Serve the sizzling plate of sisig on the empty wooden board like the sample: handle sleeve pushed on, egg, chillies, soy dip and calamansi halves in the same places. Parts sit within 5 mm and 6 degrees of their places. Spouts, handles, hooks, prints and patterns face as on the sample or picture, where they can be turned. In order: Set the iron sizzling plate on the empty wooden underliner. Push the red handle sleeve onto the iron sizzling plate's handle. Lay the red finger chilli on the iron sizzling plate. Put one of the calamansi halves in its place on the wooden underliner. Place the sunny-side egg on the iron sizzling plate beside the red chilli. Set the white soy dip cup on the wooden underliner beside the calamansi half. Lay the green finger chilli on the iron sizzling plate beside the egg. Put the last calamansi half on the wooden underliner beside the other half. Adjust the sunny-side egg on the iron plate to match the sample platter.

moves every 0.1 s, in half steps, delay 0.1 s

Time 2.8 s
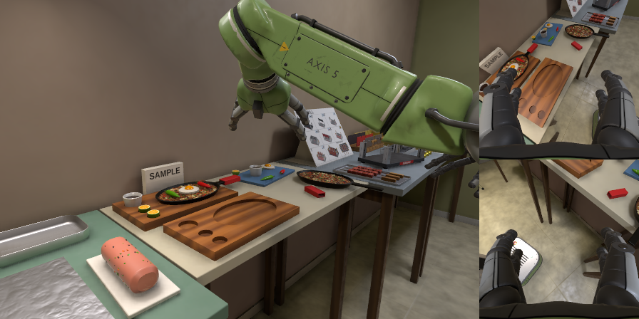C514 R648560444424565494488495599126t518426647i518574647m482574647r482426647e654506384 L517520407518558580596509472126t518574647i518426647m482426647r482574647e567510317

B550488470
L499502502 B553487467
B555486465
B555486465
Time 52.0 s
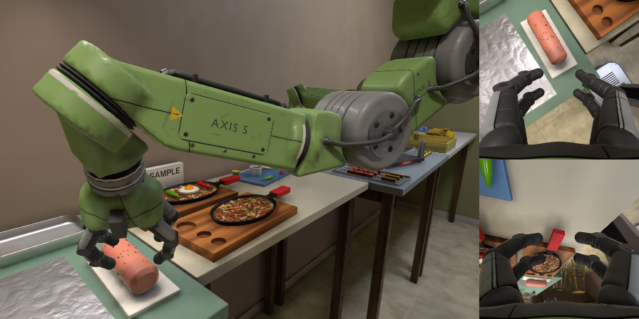C514 R547567500487593465594500465044t518470631i518530631m482530630r482470631e600504459 L465559346490586549598500521049t518533647i518467647m482467647r482533646e541514345

L478488413497480501500e469494467
L482490429499488502500e472490471
L488492452e478492478
L495494473e487496487
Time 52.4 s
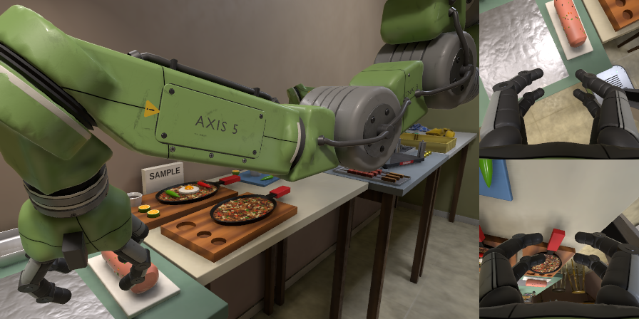C514 R547567500487593465594500465044t518470631i518530631m482530630r482470631e600505459 L459557327482586547593500535049t518533647i518467647m482467647r482533646e535513338

L499496488e494500495
L500496496
hold
hold
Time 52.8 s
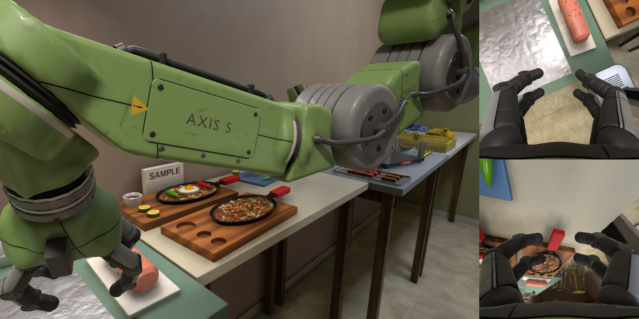C514 R547567500487593465594500465044t518470631i518530631m482530630r482470631e600505459 L458556323482586547593500536049t518533647i518467647m482467647r482533646e533512336

L503500499
hold
B501499500
B507493500
B516483500
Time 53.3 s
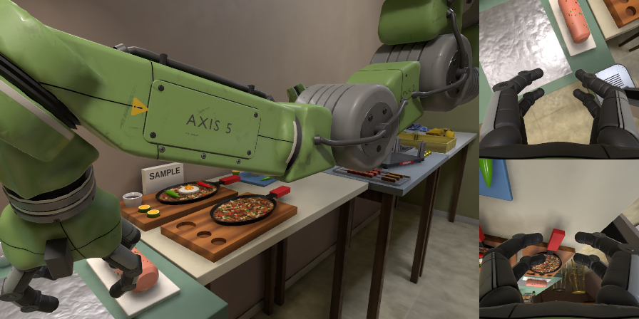C514 R547567500487593465594500465044t518470631i518530631m482530630r482470631e600505459 L458556323482586547593500536049t518533647i518467647m482467647r482533646e533512336

B525472500
B532464500
B538458500
B541455500
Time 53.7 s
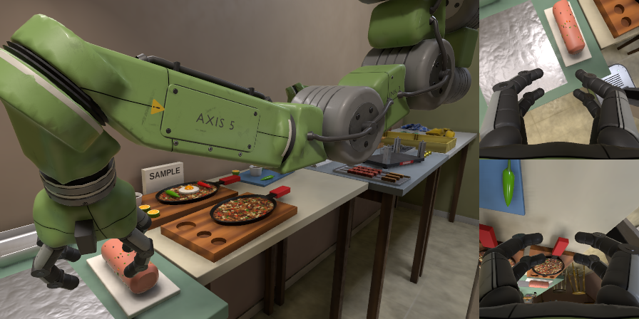C514 R547566513487593466594500465044t518470631i518530631m482530630r482470631e600505474 L459556336482586547593500536049t518533647i518467647m482467647r482533646e534512351

B542455500
B539459500
B534464500
B526471500
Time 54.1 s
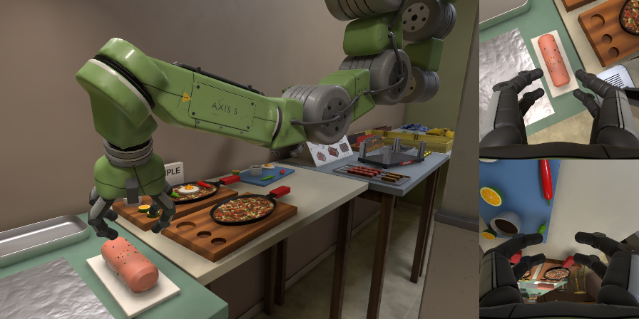C514 R548567542487593465594500465044t518470631i518530631m482530630r482470631e600505500 L459556365482587546593500536049t518533647i518467647m482467647r482533646e534512377

B517480500
B508491500
hold
hold
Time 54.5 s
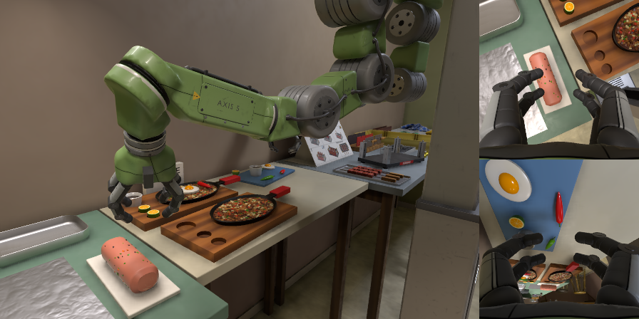C514 R548567554487593465594500465044t518470631i518530631m482530630r482470631e601505512 L460555377482587546593501536049t518533647i518467647m482467647r482533646e534512389

hold
hold
hold
hold
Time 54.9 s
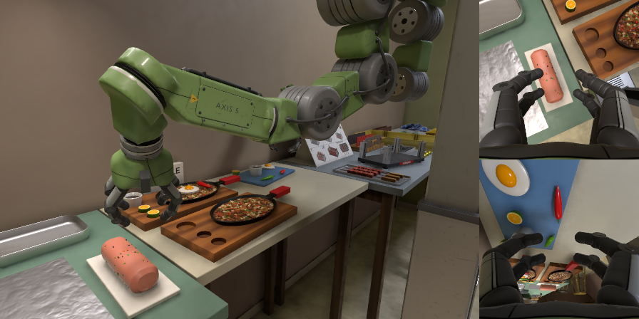C514 R548566551487593466594500465044t518470631i518530631m482530630r482470631e601505511 L459556374482586547593500536049t518533647i518467647m482467647r482533646e534512388

hold
hold
hold
R503508495
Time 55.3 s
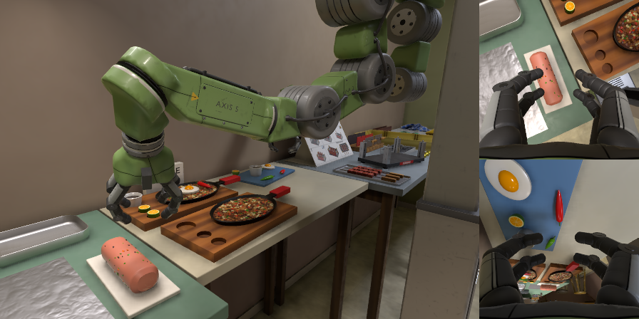C514 R548567553487593465594500465044t518470631i518530631m482530630r482470631e601505512 L459556376482587547593500536049t518533647i518467647m482467647r482533646e534512389

R504522496e501502498
R504532496
R507532495
R506522496
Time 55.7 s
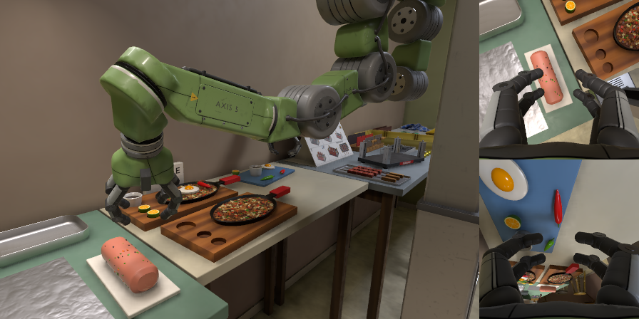C514 R548571552487593465594500465044t518470631i518530631m482530630r482470631e601506511 L459556376482586547593500536049t518533647i518467647m482467647r482533646e534512389

R504510497
R504504497
hold
hold
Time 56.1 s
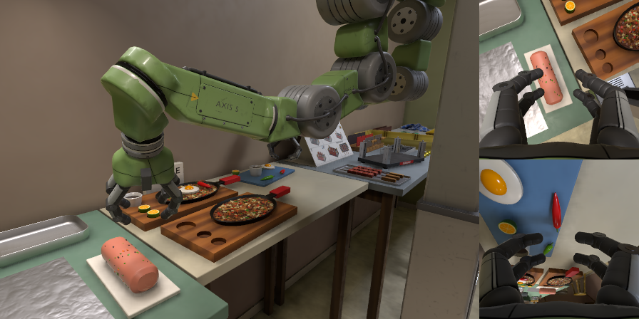C514 R549574551487593465594500465044t518470631i518530631m482530630r482470631e601507511 L459556376482586547593500536049t518533647i518467647m482467647r482533646e534512389

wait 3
R502498501
hold
R502498501
hold
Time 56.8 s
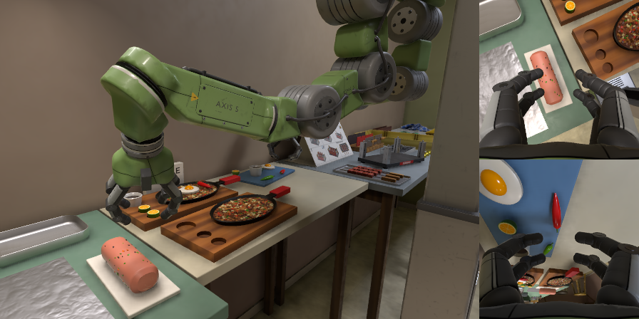C514 R549574551487593465594500465044t518470631i518530631m482530630r482470631e601507511 L459556376482586547593500536049t518533647i518467647m482467647r482533646e534512389

hold
R501516498t500503500i500497500m500498501r500503500
R497534496t500509500i500492500m500492501r500509500
R496546494499502502500t500502499i500497499m500498499r500503499
R496546494t500507497i500489495m500489495r500511495
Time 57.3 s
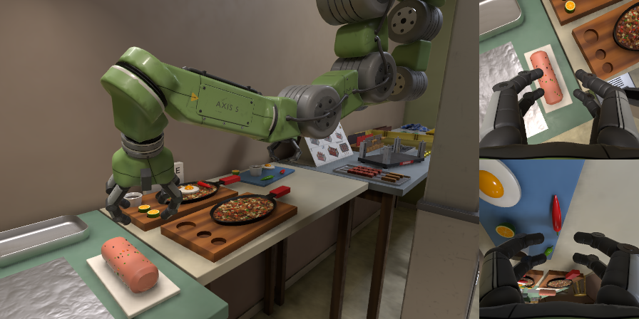C514 R548577551487593465594500465040t518472631i518528631m482529631r482472631e601509511 L459556376482586547593500536049t518533647i518467647m482467647r482533646e534512389

R497538492t500501500i500496500m500496500r500504500
R498528495i500497501m500497501r500504501
R502518496t500501501i500499502m500498502
R502512496t500503501m500498501
